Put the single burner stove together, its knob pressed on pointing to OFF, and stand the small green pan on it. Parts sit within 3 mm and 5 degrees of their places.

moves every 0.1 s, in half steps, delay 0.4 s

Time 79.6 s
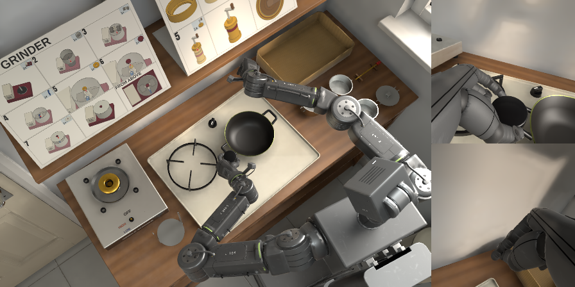C567 R518840463468592524525483595000t508545599i516534602m505537556r492534550l483534545e598805402 L505876391519566572596503472030t513490605i513434605m505462553r491465547l482465543e481837290

L370484469500474500500
L370482469500474500500
L370484469500476500500
L370482469502476501500
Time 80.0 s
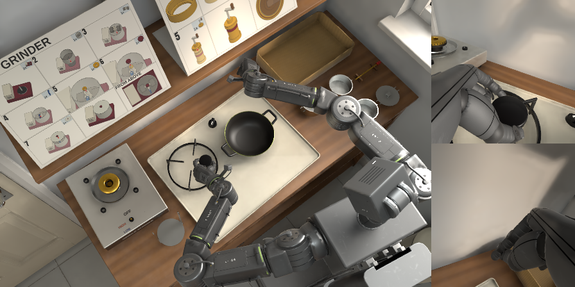C567 R518840463468592524525483595000t508545599i516534602m505537556r492534550l483534545e598805402 L482874386509567574599503485030t513490605i513434605m505462553r491465547l482465543e479828281

L370484469500476503500
L370484469499474502500
L370484469499474502500
L370484469500474500500e496502517
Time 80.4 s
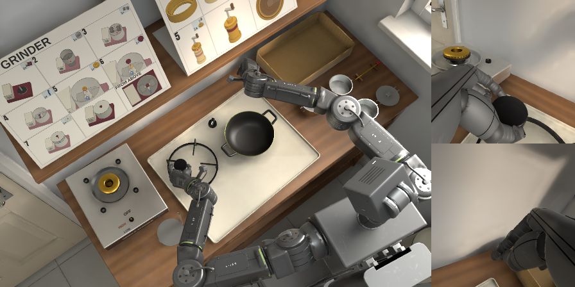C567 R518840463468592524525483595000t508545599i516534602m505537556r492534550l483534545e598805402 L459871382499567575600502499030t513490605i513434605m505462553r491465547l482465543e479823276

L372484471502476501500e495506524
L372482471502476501500e494510532
L372482471500476500500
L379490471500474500500
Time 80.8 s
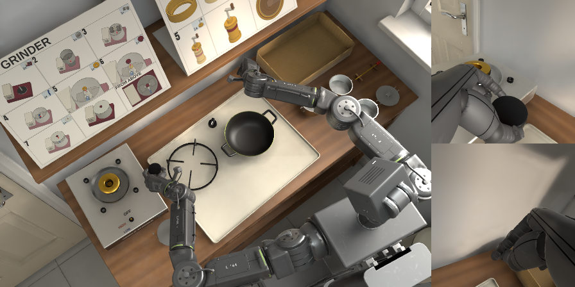C567 R518840463468592524525483595000t508545599i516534602m505537556r492534550l483534545e598805402 L436869377488567574599503513030t513490605i513434605m505462553r491465547l482465543e479821276

L389504475499474502500
L416522480499478502500
L454538489499482502500
L483538496
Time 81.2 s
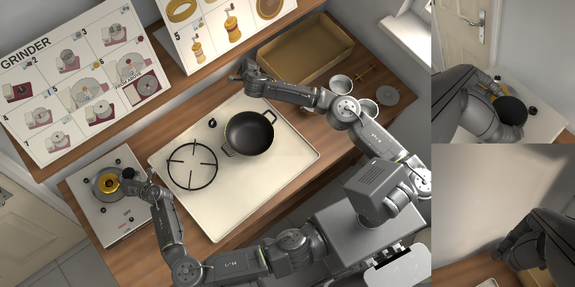C567 R518840463468592525525483595000t508545599i516534602m505537556r492534550l483534545e598805402 L413867372479566572596502526030t513490605i513434605m505462553r491465547l482465543e478822280

L501526498
hold
hold
hold
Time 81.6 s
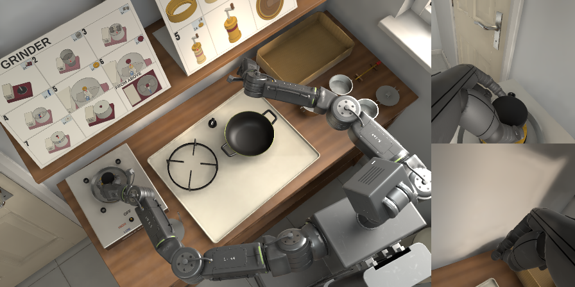C567 R517841463468592524525483595000t508545599i516534602m505537556r492534550l483534545e598805402 L397869368470566568592502539030t513490605i513434605m505462553r491465547l482465543e478826288

L503498500
hold
hold
hold
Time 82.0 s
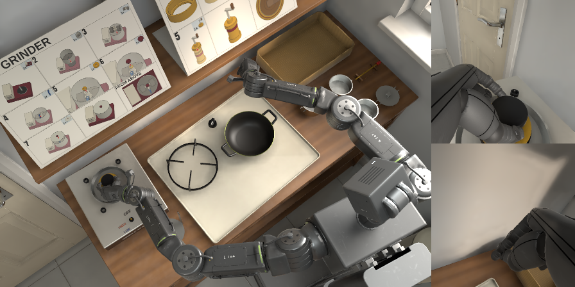C567 R518840463468592525525483595000t508545599i516534602m505537556r492534550l483534545e598805402 L396873368468567567591503541030t513490605i513434605m505462553r491465547l482465543e478828290

L504500498
L503504497
L501508498
L500510497
L501510498
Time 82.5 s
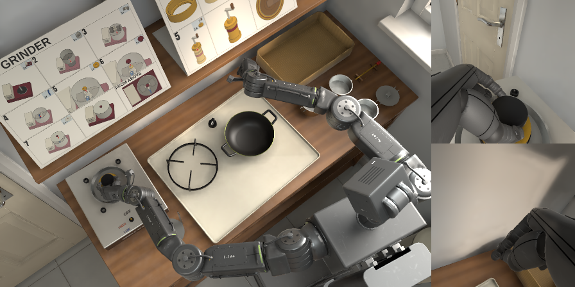C567 R518840463468592524525483595000t508545599i516534602m505537556r492534550l483534545e598805402 L396873368468567567591503541030t513490605i513434605m505462553r491465547l482465543e478829290

L504510498
L504508498
L504508498
hold
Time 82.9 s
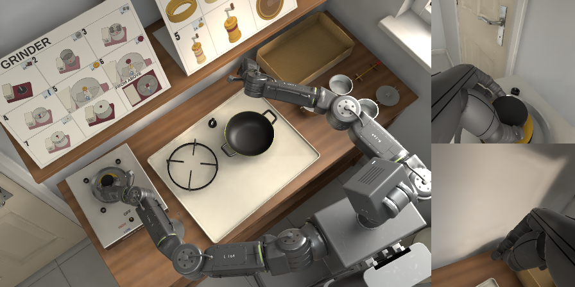C567 R518840463468592524525483595000t508545599i516534602m505537556r492534550l483534545e598805402 L396875368468567567591503541030t513490605i513434605m505462553r491465547l482465543e478829290

hold
Lt500481497r500499500
hold
hold
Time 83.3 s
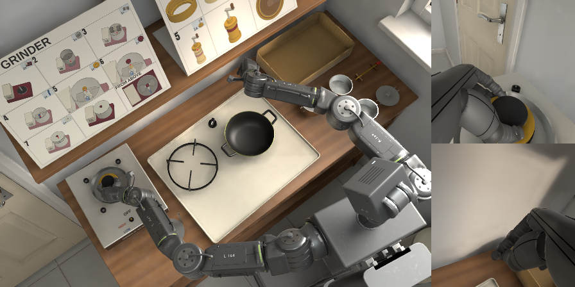C567 R518840463468592524525483595000t508545599i516534602m505537556r492534550l483534545e598805402 L396877368468567567591503541030t513490605i513434605m505462553r491465547l482465543e478830291

R521500500499496502500t504492505i498508503m500499506r500499506l500499505 Lt500490499i501510499
R540502500499494504500t504490505i499505501r500500505 L504496498t501500500i500501500r500501500
R564506503496488507500i499506501m500500504r500500503l500500503 Lt500501500i500499500
R583508506495484512500t504491504i499508502 L507490495t500501500i500499500
R595510506494482513500t505497502i500505502m500500498r500500498l500500498 L513472485t499502500i500498500
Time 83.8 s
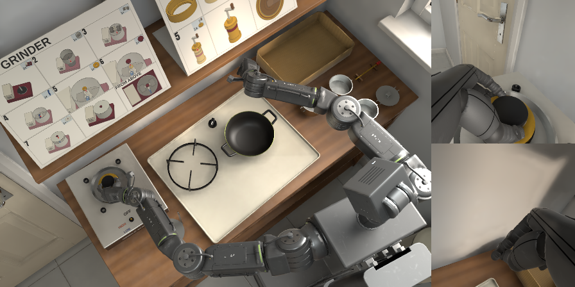C567 R518840463468592524525483595000t508544600i516534602m505537556r492534550l483534545e598805402 L396877368468567567591503541030t514490605i513434605m505462553r492464547l482465543e478830291

R600510505494482513500m500500497r500500498l500500498e630502549 L523454477t500503500i500498500
R601510503494480510500t505497502r500500498l500500498 L543448484t499504500i500493500m500501503r500500501l500501502e497462458
R601510503492480512500t504496502i501504502m500500498r500501498 L565454501497502497500m500501506r500501505e498466466
R602510504492480512500l500501499 L587472531494506498500m500501506l500502505
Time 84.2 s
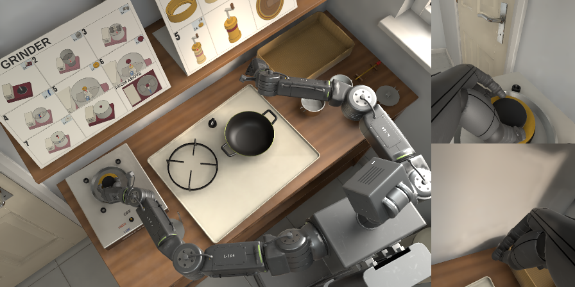C567 R527842464462590521519486597000t507541602i516534601m505537561r492534554l482533549e611805411 L396877367468567567591503541032t514492605i513432606m505462553r492465547l482465543e478830291

R603512507494480513500 L602494557491508498500m500500505l500500503
R603512507494480513500t503496501m500500499 L610508575490508496500m500500504r500500502l500500503
R601512509494480513500 L612514579491508495500r500500502
R600512507492480512500i501504502 L613516580491508495500
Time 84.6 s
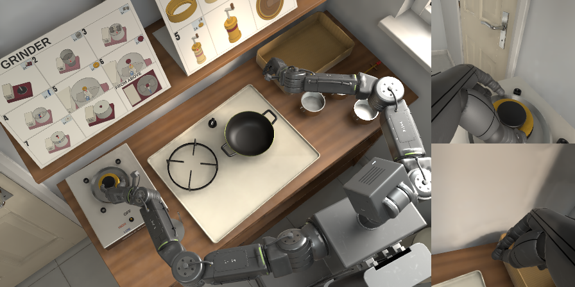C567 R543843464454588513509490599000t507541603i517534601m505537559r492534552l482533547e634805418 L403869366468567567591503541039t513496605i513426606m505464557r492466550l482466545e478825284

R601510506492482512500 L612514579491510495500r500500502
R600510505495482512500t502496502 L612514579491510498500l501500501e504530562
R601512506495480512500 L612514579491508498500
R600512507494480513500 L613514580491508498500
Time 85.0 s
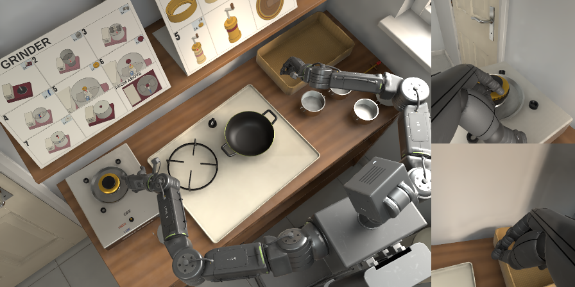C567 R560846466447584505498494600000t508541602i517534601m505537558r492535551l482534547e655808419 L421870378472571564593503536040t513497605i513425606m505464562r492466553l482466549e478826286

R600510507494480513500t502497501 L613514580491508495500l500501501
R598512506494480513500e575502462 L612516579491508495500
R598510506495482512500e567500463 L612516579491510495500e520518589
R597510508495482512500i501503501 L613516580490510496500e513472601
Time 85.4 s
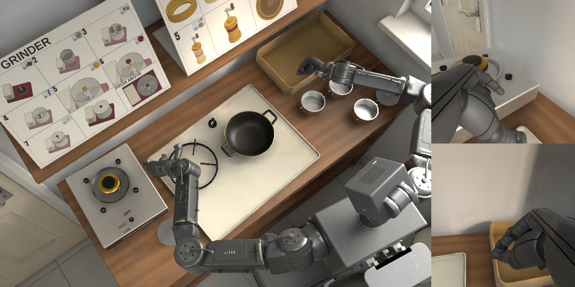C567 R576848466441581495488496599000t508540603i517535602m505537558r492535551l482534547e673811415 L440873391477575562595503531040t513497605i513425606m505464562r492466555l482466549e478831295

R597510508495482512500 L612514582490510496500e511434615
R597512508494480513500t501497501 L609514579490508496500e518420622
R598512506494480513500i501503502 L604514575490508496500e532428621
R594510505494480513500 L604514575490508496500e546446614
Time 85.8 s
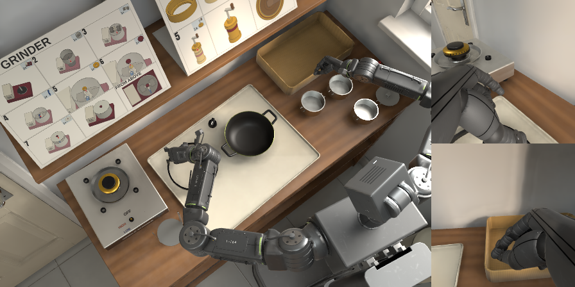C567 R592850468436576486477499597000t508541602i517535602m505537558r492535551l482534547e687812408 L459876405482579559596502527040t513497605i513425606m505464562r492466555l482467550e481837308

R588508502495482512500 L603518574490508496500e559468609
R577506503496484510500 L586534569490508496500e565496596
R565504501498486509500t502498501i500501500 L562550562493508496500
R548504500498488509500 L536554547493506496500
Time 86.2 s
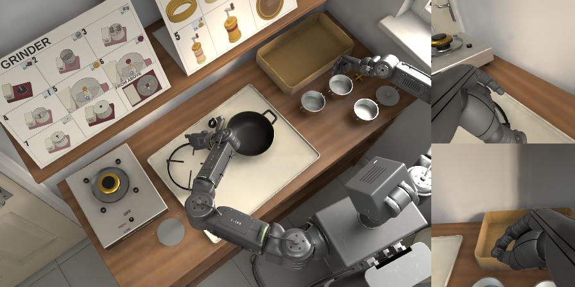C567 R609852469433570476466500594000t508540603i518537603m505537558r492535551l482534547e695814402 L478880419486582555598502522040t513497605i513425606m505464562r492466555l482467550e484826328

R533502499 L515548529
R518500497500494503500 L504532511
hold
hold
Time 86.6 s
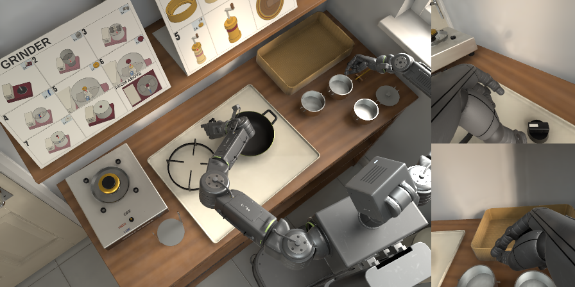C567 R622853470432566468458500591000t508539603i518537603m505537558r492535551l482534547e699816399 L492886431490586551599501517040t513497605i513425606m505464562r492466555l482467550e494824344

R500498497500500500500t502499501
hold
hold
hold
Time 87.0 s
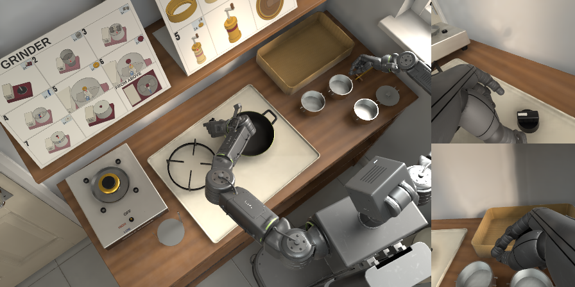C567 R625853470431564466455499589000t508539603i518537603m505537558r492535551l482534547e700817398 L493891434492586549599500516040t513497605i513425606m505464562r492466555l482467550e499827348

hold
R495496496 L497498495
hold
R495498496
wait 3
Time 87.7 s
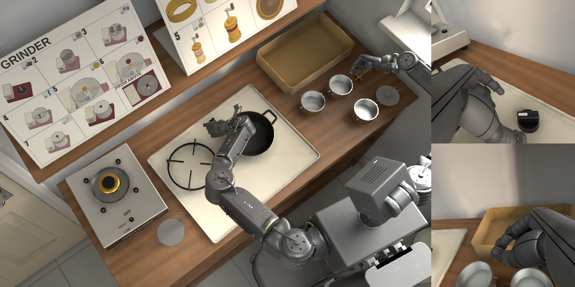C567 R625853470431564466455500589000t508539603i518538603m505537558r492535551l482534547e700817398 L493891434492586550599500516040t513497605i513425606m505464562r492466555l482467550e499827348

Ri499500500 L498522509t500498500i500502500
L496542520t500496500i500504500
L496556526
L496554526t499496500i499504500
L496546523501500498500t499497500
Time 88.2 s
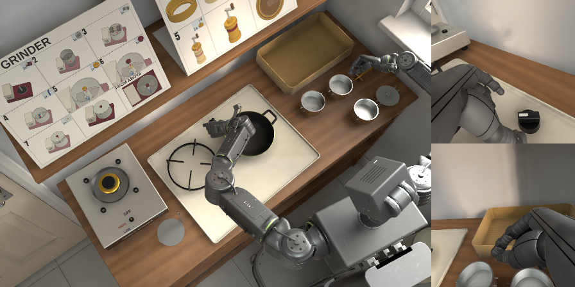C567 R625854470431564466455500589000t508539603i518538603m505537558r492535551l482534547e700817398 L493891434491586550599500516040t513497605i513425606m505464562r492466555l482467550e498827348

Ri501500500 L497538519t500498500i500503500
L498524509t501492499i501509499m500500498r500500499l500500498
L497512503500500500500t500499500i500501500m500499500r500501500l501500500
Li500498500m500500501r500500501
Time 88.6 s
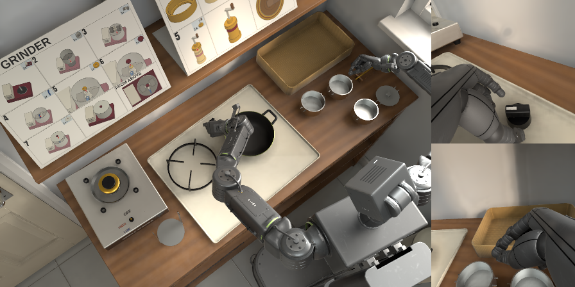C567 R625854470431564466455500589000t508539603i517538603m505537558r492535551l482534547e700817398 L492900438492587549599500516033t513492605i513430606m505464562r492466555l482467550e504833352

L500500497m500500501r500500501l500500501
hold
hold
Lt500495500i500505500
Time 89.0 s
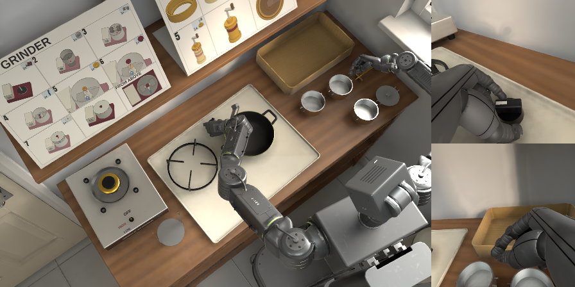C567 R625854470431564466455500589000t508539603i518537603m505537558r492535551l482534547e700817398 L492904441492587549599500516027t513488604i513435605m505463562r492466555l482467550e509836354

hold
Lt500494500i500505500
Lt500495500i500505500
Lt500496500i500505500
Lt500496500i500505500
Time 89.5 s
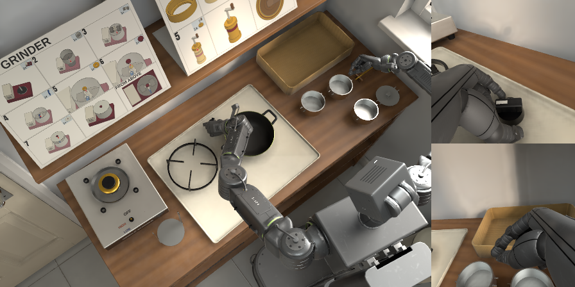C567 R625854470431564466455500589000t508539603i518537603m505537558r492535551l482534547e700817398 L492904441492587549599500516029t513489605i513433605m505463562r492466556l482467550e509836354

Lt500496499i500504499
Lt500489498i501510498m500500498r500500498l500500498
Ri499500500 Lt501484496i502515496m500500497l501500498
Lt500490498i501509498r500500497
L500496497t500493499i501507499m500500497l501500498
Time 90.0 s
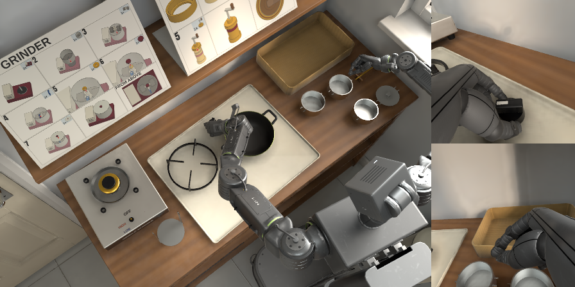C567 R625854470431564466455500589000t508539603i518537603m505537558r492535551l482534547e700817398 L492904441492587549599500516020t513484605i513439606m505463562r492466556l482467550e509836354

L500492497r500500498
L500482497m500500497r500500498l500500498e498486506
L500466497r500500498l500500498
Ri501500500 L498446496
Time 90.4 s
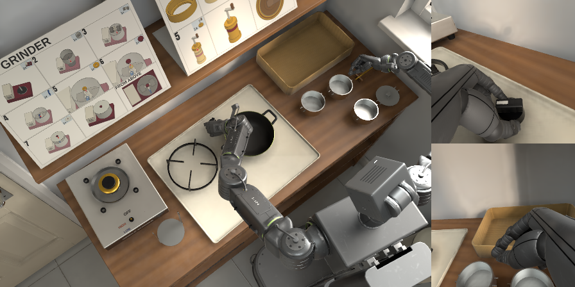C567 R625854470431564466455500589000t508539603i517538603m505537558r492535551l482534547e700817398 L492904441492587549599500516018t513482604i513440605m505463559r492466553l483467548e509836354

L498426496m500500498r500500498l500499498
L500414497
L500412497t501492498i500508498m500499498r500499498
L500422497t502490498i501510498l500499499e481458494
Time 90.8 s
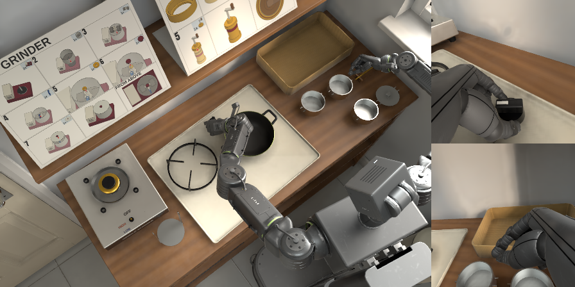C567 R625854470431564466455500589000t508539603i517538603m505537558r492535551l482534547e700817398 L492901441492587549599500516019t513483605i513440606m505463556r492466551l482467546e508834354

L500438497t501488497i501512497m500499498e487464497
L500458497t501490498i501510498r499499499l500499499
Lt500493499i501507499
hold
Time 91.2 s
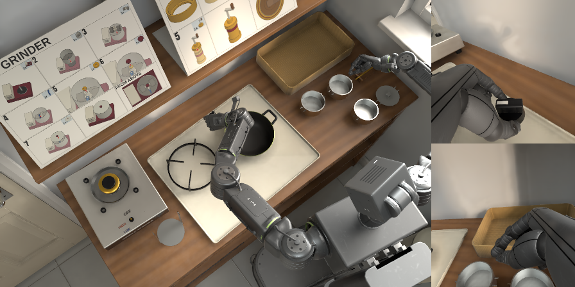C567 R625854470431564466455500589000t508539603i518537603m505537558r492535551l482534547e700817398 L492887441492587550599500516019t513483604i512440605m505463554r492466549l482466544e503828352

Lm500500501r500499500
hold
hold
Ri499500500 B499502500
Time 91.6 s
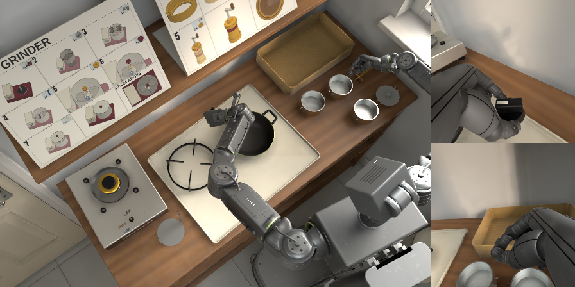C567 R625854470431564466455500589000t508539603i518537603m505537558r492535551l482534547e700817398 L492881441492587550599500516019t513483604i512440605m505462553r491465548l482465543e501823352

B498508498
B496516496
B494525494
B491534493
L495498493 B489542491
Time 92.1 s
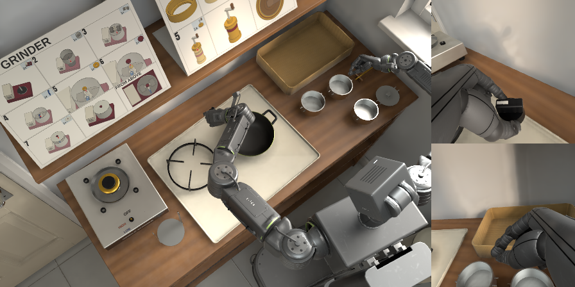C567 R625854470431564466455500589000t508539603i518537603m505537558r492535551l482534547e699817398 L492881441492587549599500516019t513483604i513440606m505462553r491464548l482465543e501822352

Ri501500500 B487548489
B486553488
Rt502499500 B485558487
B484563486
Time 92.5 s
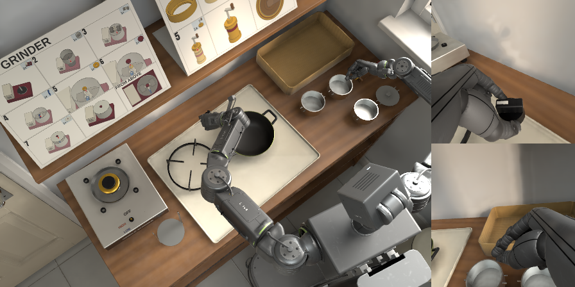C567 R620854463431564467457500590000t508538603i517538603m505537558r492535551l482534547e693817389 L486881436493587549599500515019t513483604i513440606m505462553r491464548l482465543e493822346

B484566486
B483567486
B483567485
B483567485
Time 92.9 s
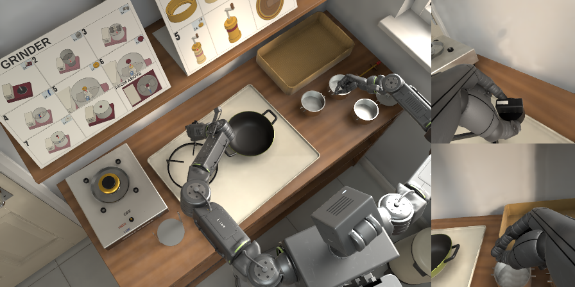C567 R607854447430564470460499592000t508539603i518537603m505537558r492535551l482534547e678817371 L473881424495587550599500511019t513483604i513440606m505462553r491464548l482465543e477822335

B484565485
B484562486
B485558487
B486553488
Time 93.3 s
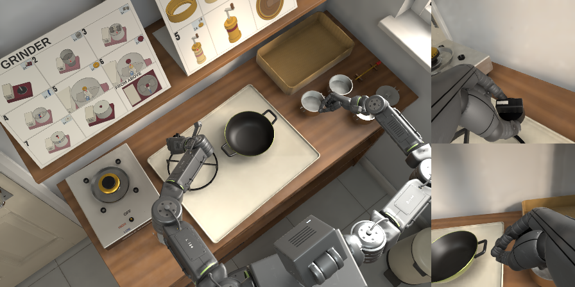C567 R590853427428564473464500593000t508538603i518537603m505537558r492535551l482534547e658817349 L455881411497587550600500507019t513483604i513440606m505462553r491464548l482465543e456822322

B488547490
B490540491
B492533493
Ri499500501 B494524494
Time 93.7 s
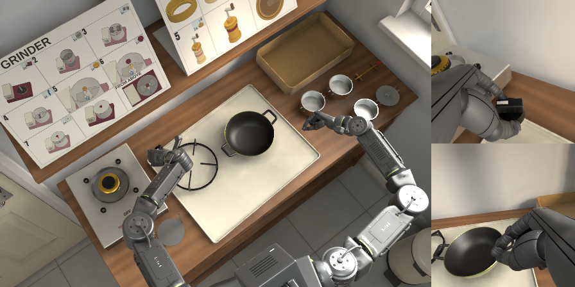C567 R574853410427564476468500595000t508538603i518537603m505537558r492535551l482534547e639817328 L438881399499587550600500502019t513483604i513440606m505462553r491464548l482465543e435822310

B496516496
Ri499500500 B498507498
hold
hold
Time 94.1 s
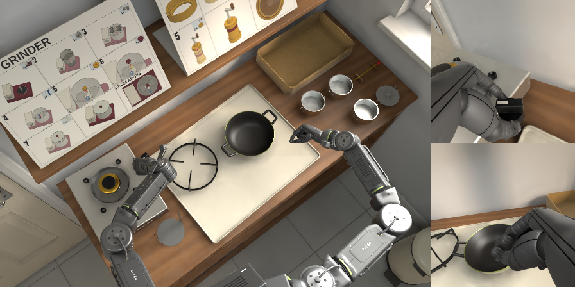C567 R563853399427564478471499596000t508538603i518537603m505537558r492535551l482534547e625817316 L427881392501587550600500500019t513483604i513440606m505462553r491464548l482465543e421823303

hold
Ri501500500
hold
hold
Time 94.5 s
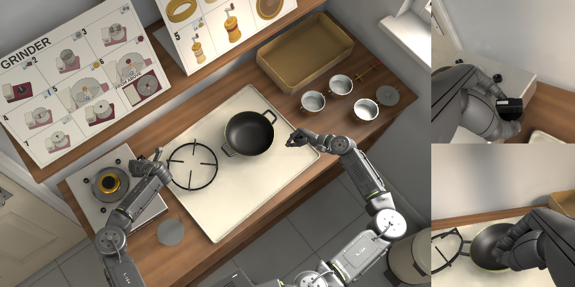C567 R560853396427564479472500596000t508538603i517537603m505537558r492535551l482534547e622817313 L424881390501587550600500499019t513483604i513440606m505462553r491464548l482465543e418822301

Ri500501500
hold
hold
hold
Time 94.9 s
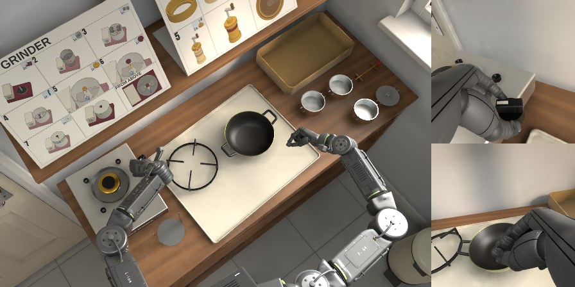C567 R561854396427564478471500596000t508538603i518537603m505537558r492535551l482534547e622817313 L425881390501587550600500499019t513483604i513440606m505462553r491464548l482465543e418822301

hold
L496498488500508500500
L495496478500518500500
L493494465500532500500
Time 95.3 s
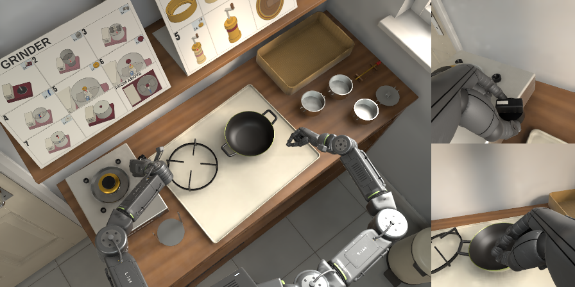C567 R561854396426564478471500596000t508538603i518538603m505537558r492535551l482534547e622817313 L425881391501587550600500499019t513483604i513440606m505462553r491464548l482465543e418822301

L489492456500540500500
L488492451500546500500t501492499i501509498
L489492449501548498500t501490498i501510497r500500499
L489492449501550498500t501488498i501512497m500500499e438480437
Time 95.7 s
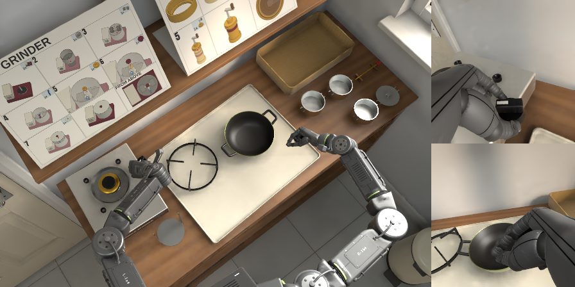C567 R561854396426564478471500596000t508538603i518538603m505537558r492535551l482534547e622817312 L424880389504587550600500493019t513483604i513440606m505462553r491464548l482465543e416822300

L489492452500550500500t501486497i501513497
L488492451500550500500t501484496i502515496
L489492449500550500500t502482496i503516496
L489492449501550498500t501483496
